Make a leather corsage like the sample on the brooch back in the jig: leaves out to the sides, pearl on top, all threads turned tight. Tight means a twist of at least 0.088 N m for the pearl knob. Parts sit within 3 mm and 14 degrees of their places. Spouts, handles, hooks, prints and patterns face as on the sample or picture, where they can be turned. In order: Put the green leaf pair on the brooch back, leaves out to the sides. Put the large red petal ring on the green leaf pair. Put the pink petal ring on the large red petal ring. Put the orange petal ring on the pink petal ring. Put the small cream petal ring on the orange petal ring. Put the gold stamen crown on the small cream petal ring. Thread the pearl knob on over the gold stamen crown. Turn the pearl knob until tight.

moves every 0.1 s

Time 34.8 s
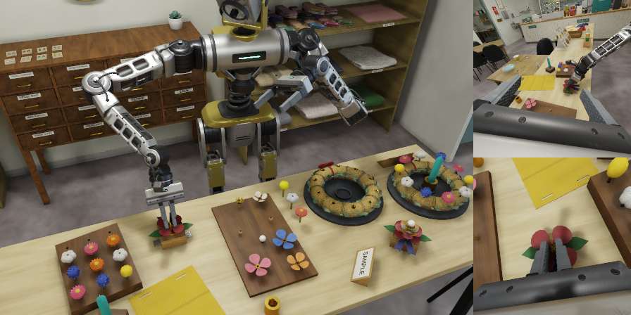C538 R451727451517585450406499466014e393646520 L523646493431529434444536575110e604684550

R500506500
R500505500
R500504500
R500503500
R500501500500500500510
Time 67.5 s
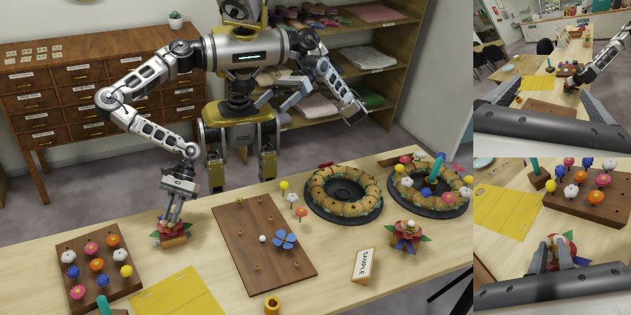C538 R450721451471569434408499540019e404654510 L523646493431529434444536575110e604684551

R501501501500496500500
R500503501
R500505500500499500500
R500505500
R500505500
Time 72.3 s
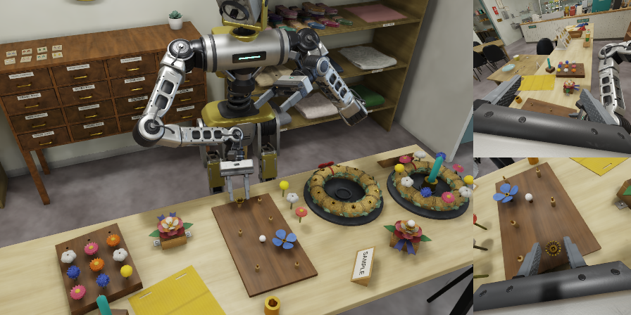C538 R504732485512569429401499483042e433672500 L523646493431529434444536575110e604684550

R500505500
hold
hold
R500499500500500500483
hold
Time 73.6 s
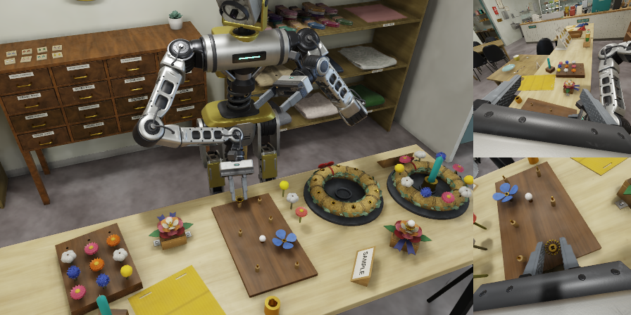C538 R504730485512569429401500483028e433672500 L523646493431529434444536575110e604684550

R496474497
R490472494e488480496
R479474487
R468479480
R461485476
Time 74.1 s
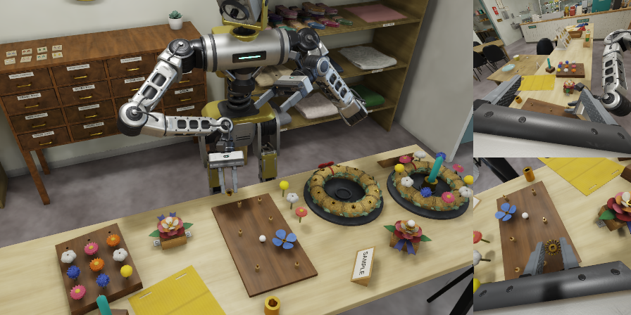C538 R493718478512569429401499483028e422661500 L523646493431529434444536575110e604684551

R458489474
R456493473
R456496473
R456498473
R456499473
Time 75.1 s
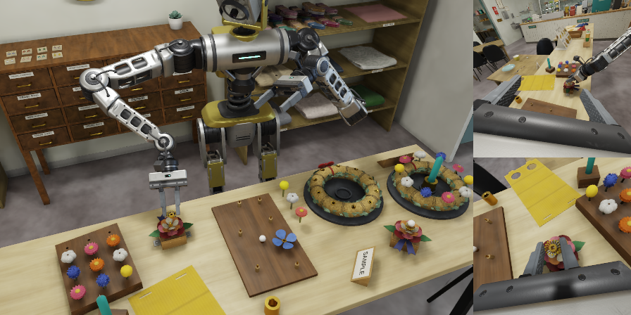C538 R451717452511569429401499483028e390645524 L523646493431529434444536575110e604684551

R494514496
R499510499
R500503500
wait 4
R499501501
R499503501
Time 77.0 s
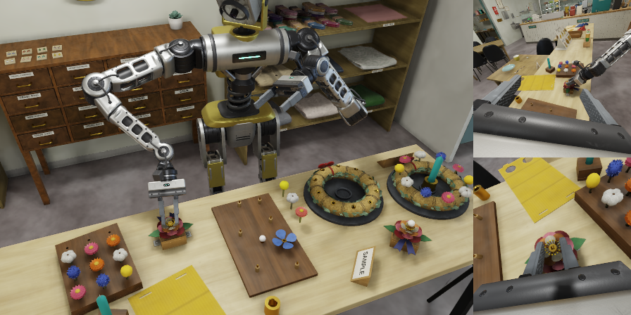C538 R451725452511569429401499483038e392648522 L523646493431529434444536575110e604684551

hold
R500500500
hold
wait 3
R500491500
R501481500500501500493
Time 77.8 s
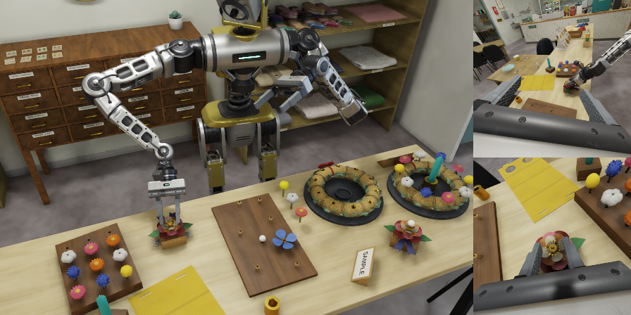C538 R450723452511570429401499483038e391648523 L523646493431529434444536575110e604684551

R507478499502504498500e501491497
R514482498505508497500
R520490497507512496500
R523497497508514496500
R524500497508514495500
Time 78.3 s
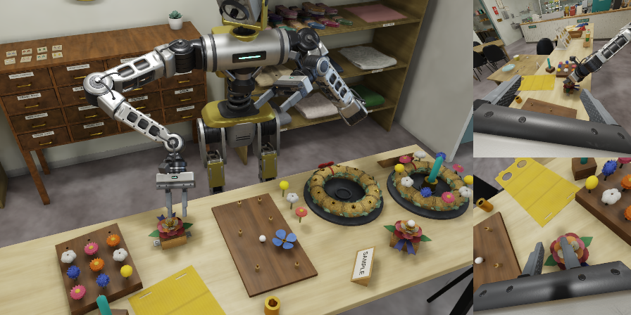C538 R458716451504575434400505500031e396646516 L523646493431529434444536575110e604684551

R524501498509514495500
R524501498509515495500
R525500498508515495500
R525500498508514495500
R525500498508514495500
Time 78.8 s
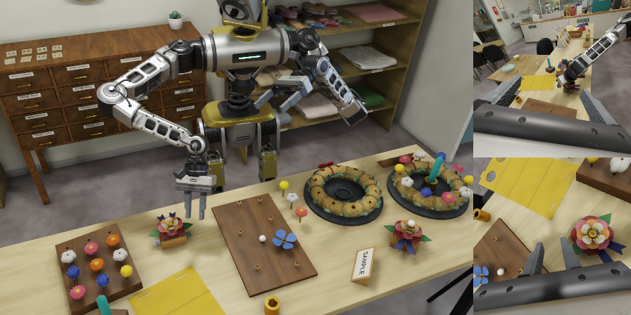C538 R471716450495585447405512527031e410647504 L523646493431529434444537575110e604684551

R525501498509514495500
R525502498509514495500
R526502498508515495500
R527503499508515495500e530502486
R527504499508514495500
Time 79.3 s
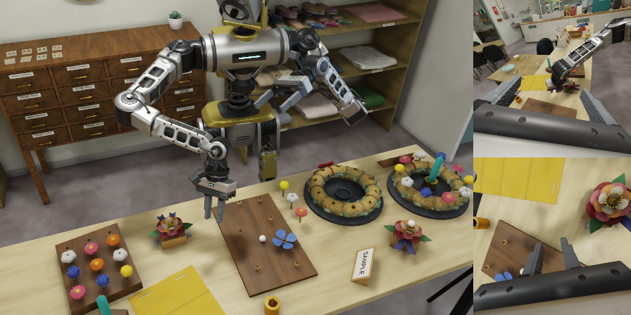C538 R485717449491593463417514554031e425649495 L523646493431529434444537575110e604684551

R527505499508514495500
R528506499509514495500
R529507499509514495500
R530508499508514495500
R531510499508514495500
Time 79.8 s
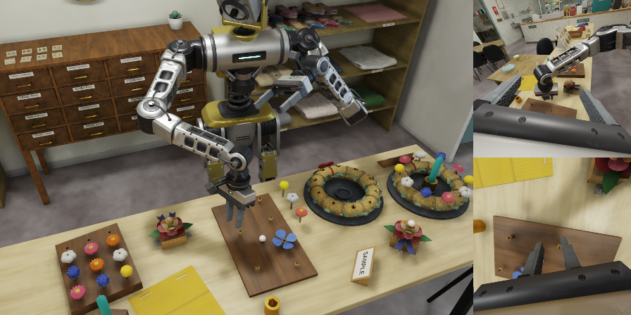C538 R500720448492598481435510576031e441653491 L523646493431529434444536575110e604684551

R532512499508515495500
R532513499508515496500
R531514500508513496500
R529514500507512496500
R523512499505509496500
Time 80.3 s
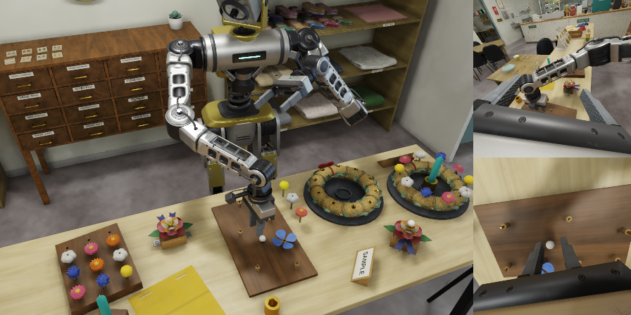C538 R517727448497600497457501591031e462659492 L523646493431529434444536575110e604684551

R516509499503506497500
R507504499501503499500
hold
hold
hold
hold
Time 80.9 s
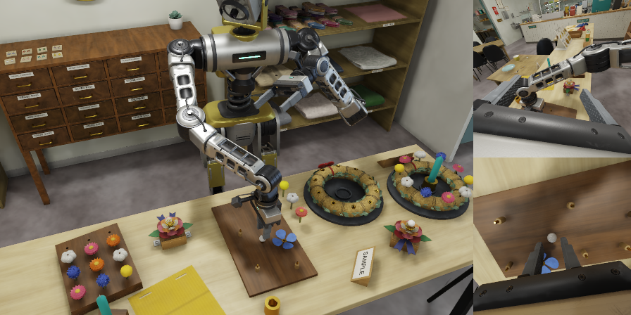C538 R521730448499600500463500593031e467660493 L523646493431529434444537575110e604684551

R500508500
R500515500
R500517501
R500514500
R501512500
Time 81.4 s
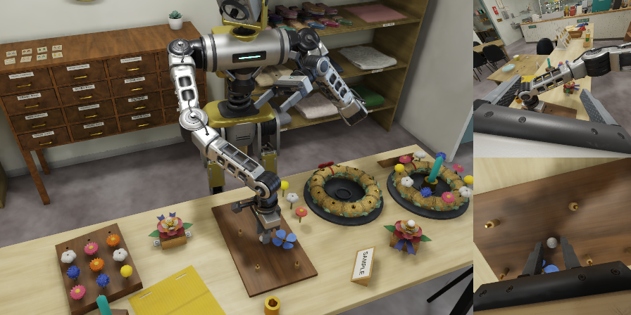C538 R521736448499600500463500593031e469663495 L523646493431529434444536575110e604684551

R500511500
hold
R500502500
hold
R500500500500500500483
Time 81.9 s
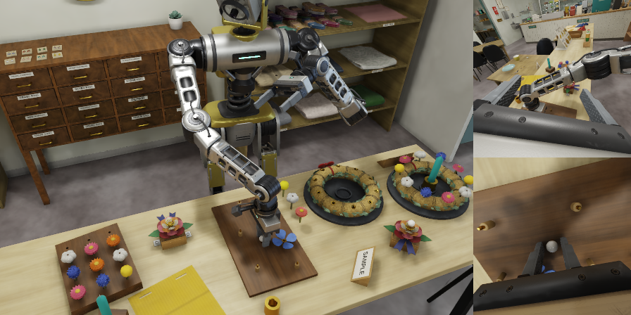C538 R521739448499600500463500593031e471664496 L523646493431529434444537575110e604684551

R500500500
hold
hold
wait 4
R500490500
R499480500e490488493
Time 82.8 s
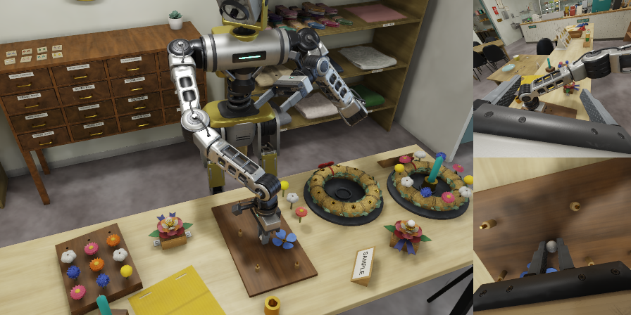C538 R521736448499600500463500593019e470664495 L523646493431529434444536575110e604684551

R495472500500497500500
R488471501500492500500
R474472502501483500500
R461475503501475500500
R453478504501471500500
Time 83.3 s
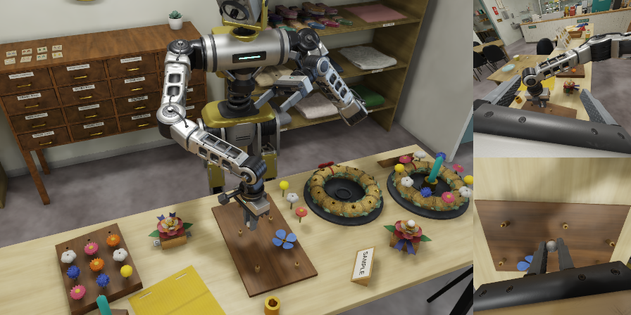C538 R508722449499600500438500578019e454657491 L523646493431529434444536575110e604684550

R451480504500469500500
R450485504500469500500e452488505
R448490504501468500500e454489509
R447494504501468500500e455492513
R447497505501468500500e457494516
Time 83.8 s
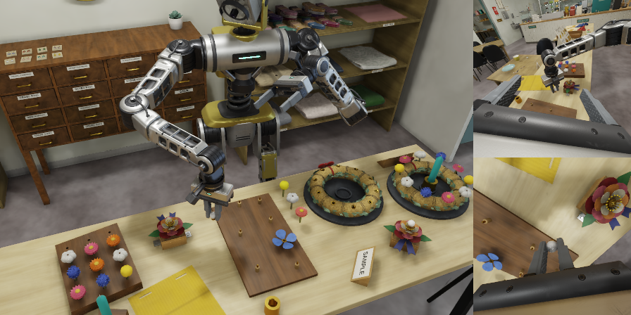C538 R481715451500600500405500531019e427651495 L523646493431529434444536575110e604684551

R447499505500468500500e460494518
R448500504500468500500
R450502504500469500500
R454503504501472500500
R465502503501479501500
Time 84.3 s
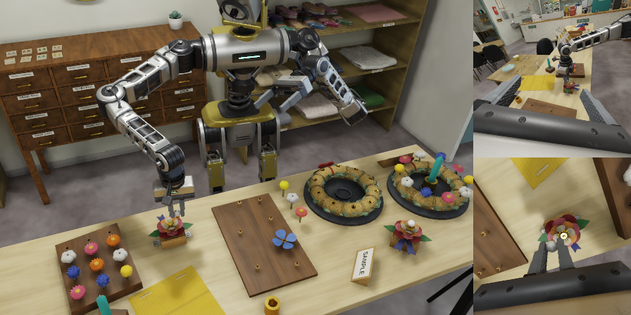C538 R455716453500600501403500477019e408649505 L523646493431529434444536575110e604684551

R477501501500486501500
R488501500500492500500
R496500500500497500500
hold
hold
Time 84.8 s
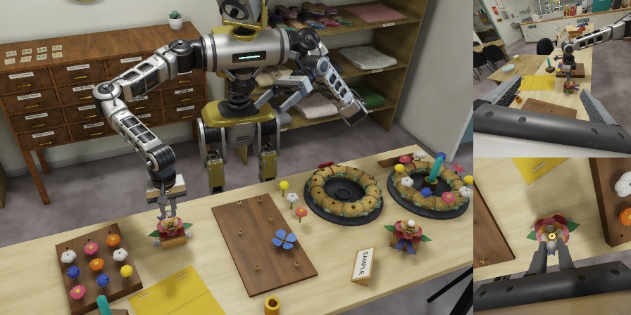C538 R450716453499600500405499468019e405648508 L523646493431529434444536575110e604684551

hold
R500503500
R500505500
R500506500
R500506500
R500506500
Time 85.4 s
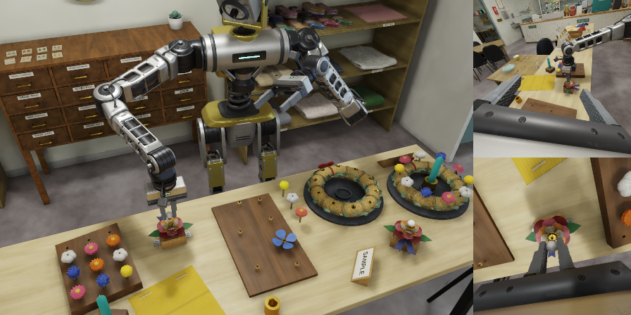C538 R450718453499600500405499468019e405649507 L523646493431529434444537575110e604684551

R500506500
R500506499
R500505500
R500504500
R500504500
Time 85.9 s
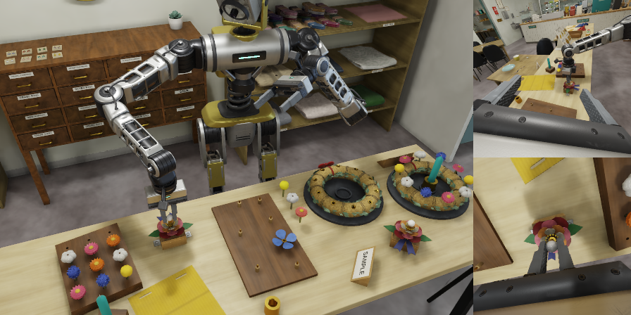C538 R450721453499600500405499468019e406650507 L523646493431529434444536575110e604684551

R500504500
R500504500
R500503500
R500502500
hold
R500500500
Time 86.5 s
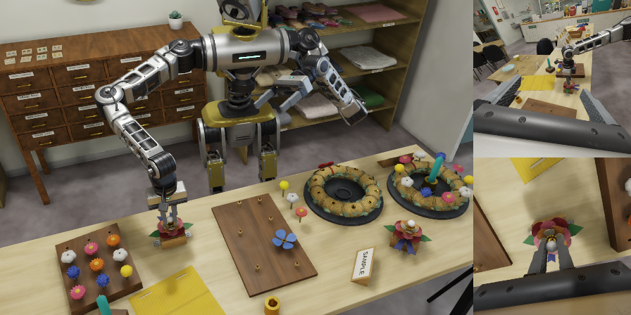C538 R450722453499600500405499468019e406651507 L523646493431529434444536575110e604684551

hold
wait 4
R499500500500522500500
R499501500500544500500
R499501500500553500500
R500501501500554500500
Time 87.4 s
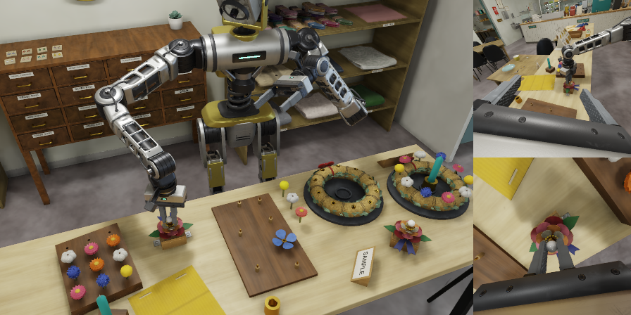C538 R450723453500600500402500518019e406652507 L523646493431529434444537575110e604684551

R500501501500554500500e500500500
R500500500500554501500
R500500500500554501500
R500500500500554500500
R500500500500554500500
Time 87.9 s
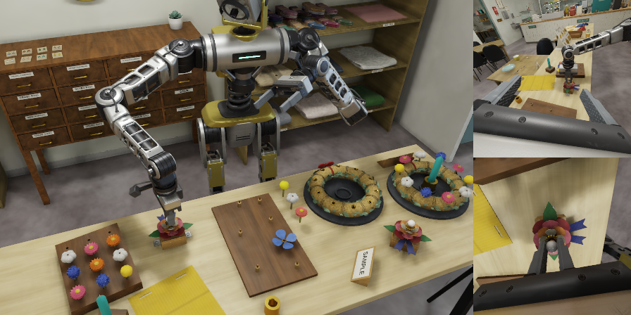C538 R450723453499600500461500592019e406653508 L523646493431529434444536575110e604684551

R500500500500554500500e500500500
R500500500500554500500
R500500500500554500500
R499500500500554500500
R500500501500554500500
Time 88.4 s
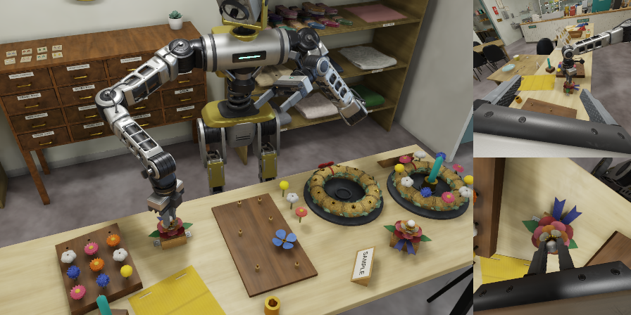C538 R450723453500600500556500583019e406654508 L523646493431529434444536575110e604684551

R500500501500554500500e500500500
R500500501500554501500
R500500501500554500500
R500501501500554500500
R500501500501554500500e500499500
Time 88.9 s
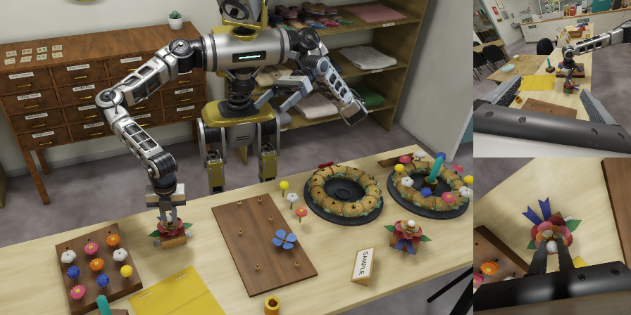C538 R450723453500600499600500499019e406655508 L523646493431529434444536575110e604684551

R500501500501554500500
R500500501500554500500
R500500501500554500500
R500501500500554500500
R500501500500554501500
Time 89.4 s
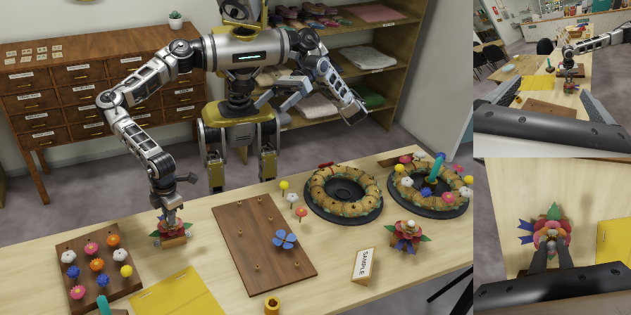C538 R450723453500600500554500416019e406656509 L523646493431529434444536575110e604684551

R500500500500554501500
R500501500500554500500e499500501
R499501500500554500500
R499501500500551500500
R500500500500533500500
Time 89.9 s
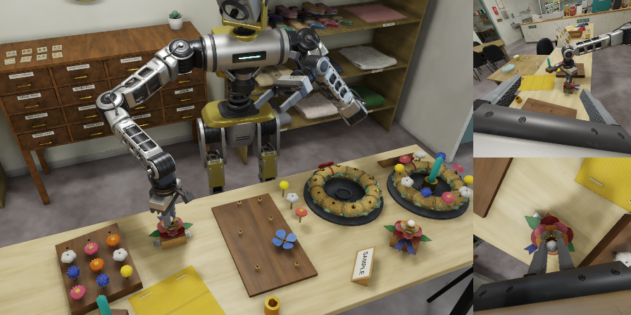C538 R450723453500600501460500408019e406657509 L523646493431529434444536575110e604684551

hold
hold
hold
R500500500500500501510
R500500500500500501508
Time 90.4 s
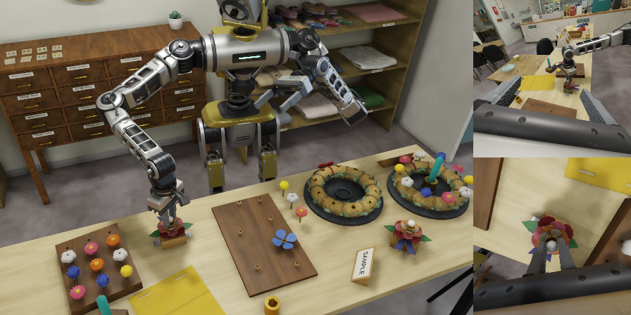C538 R450723453499600500451500413029e406657509 L523646493431529434444536575110e604684551

R500500500500500500500
hold
R500500500500488500500
R500500500500466500500
R500500500500451500500
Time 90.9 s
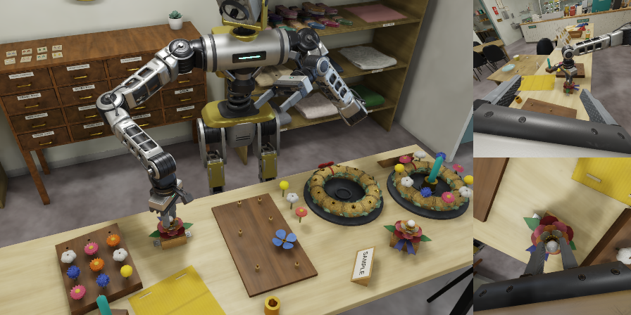C538 R450723453499600500471500404027e406657509 L523646493431529434444536575110e604684551

R500500500500446500500e499496500
R500500500500445500500
R500500500501445500500
R500500500501445500500
R500500500501444499500e500494498
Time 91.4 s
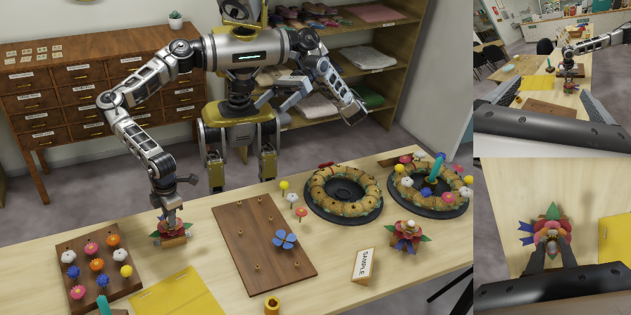C538 R450723453499600500565501424027e406656508 L523646493431529434444536575110e604684551

R500500500500444499500
R500500499500445500500
R500500500500445500500
R500500500500445500500
R500500500500445500500
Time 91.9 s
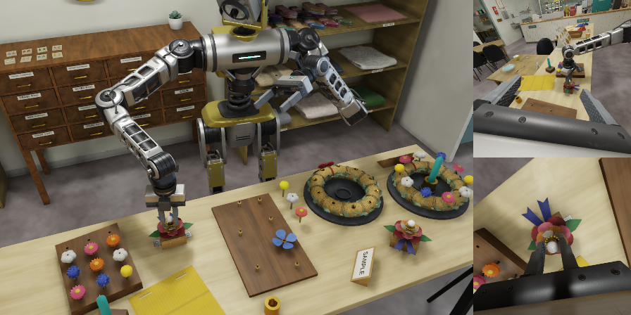C538 R450723453500600500599500515027e406654508 L523646493431529434444536575110e604684551

R500500500501445500500
R500500500501445500500e501496498
R500500500500445500500
R500500500500444500500
R500500500500444500500
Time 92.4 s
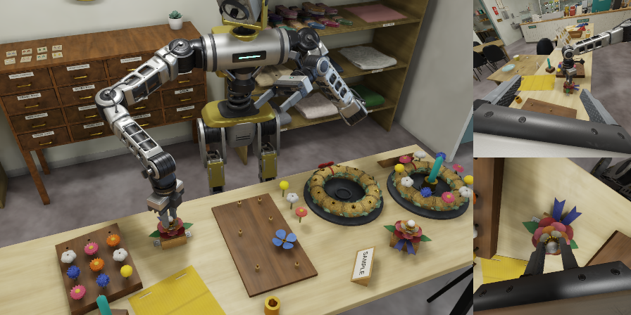C538 R450723453500600500539500592027e406653508 L523646493431529434444537575110e604684551

R500500500500445500500
R500500500500445500500e500496499
R500500500500445500500
R500500500500445500500
R500500500501445500500
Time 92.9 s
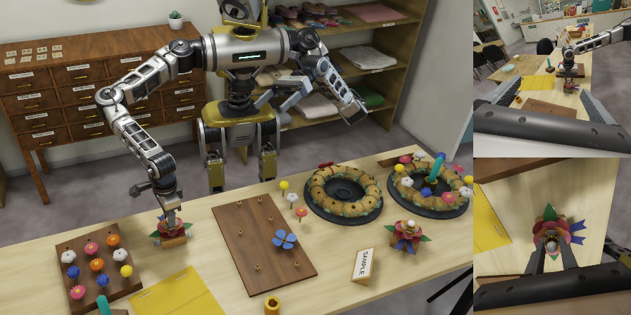C538 R450723453500600500443500582027e406652508 L523646493431529434444536575110e604684551

R500500500501445500500
R500500500500445500500e500497499
R500500500500444500500
R500500500500444500500
R500500500500445500500
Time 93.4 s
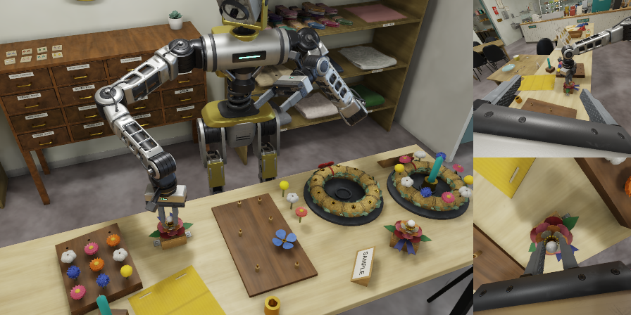C538 R450723453499600500400499494027e406651507 L523646493431529434444536575110e604684551

R500500500500457499500
R500500500501479500500
R500501500500494500500
hold
R500500501500500500488
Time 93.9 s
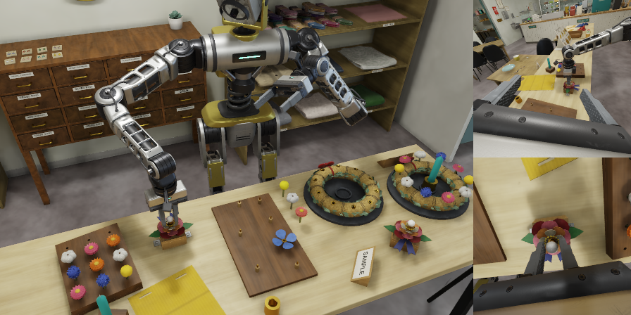C538 R450723453500600500410499456027e406652508 L523646493431529434444536575110e604684551

hold
hold
hold
R500500500500513500500e500497499
R500500500500534500500
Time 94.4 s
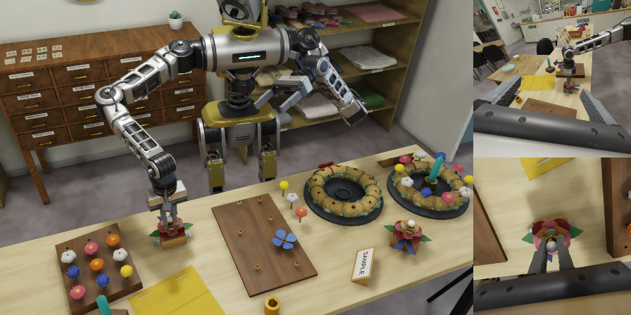C538 R450723453499600500407499463018e406651507 L523646493431529434444537575110e604684551

R500500500500549500500
R500500500500555500500
R500500500500556500500
R500500500500555500500e500499500
R499500500500555500500
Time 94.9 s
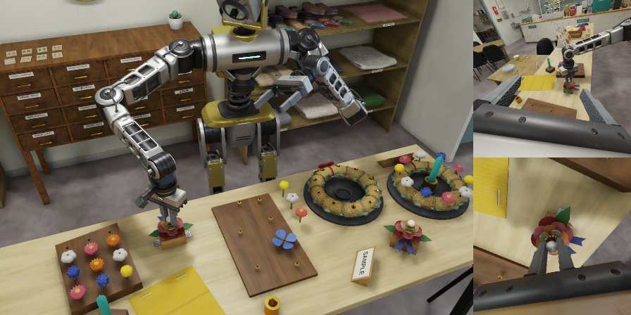C538 R450723453500600500416500555018e406652507 L523646493431529434444536575110e604684551

R499500500500556500500
R500500500500556501500
R500500500500555501500
R500500500500555500500
R499500500500556500500e500499500
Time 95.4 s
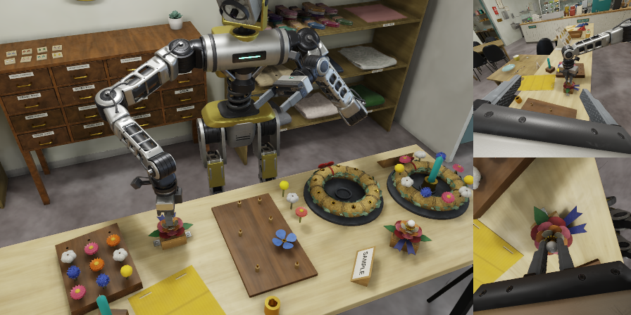C538 R450723453500600500503500600018e406653508 L523646493431529434444536575110e604684551

R500500500500556500500
R500500500500555501500
R500500500500555501500
R500500500500556500500
R499500501500556500500e499500501
